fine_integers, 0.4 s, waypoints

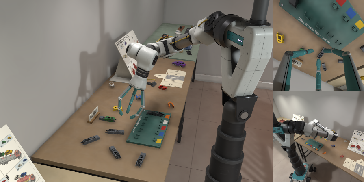R 432 -210 86, 31 0 -95, 28 96 9, 41, tips 0 -27 199, 23 14 199, -23 13 199. Base. Camera 641 972 746, -19 -89 -41, -98 19 3
43153,-20985,8628,4234,28021,631,4080,0,-2712,19931,2295,1405,19903,-2278,1328,19931,0,0,0

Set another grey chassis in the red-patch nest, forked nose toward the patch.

47691,-18210,7075,3538,27865,832,4048,0,-2744,19922,2327,1430,19934,-2268,1313,19933,11,-8,3
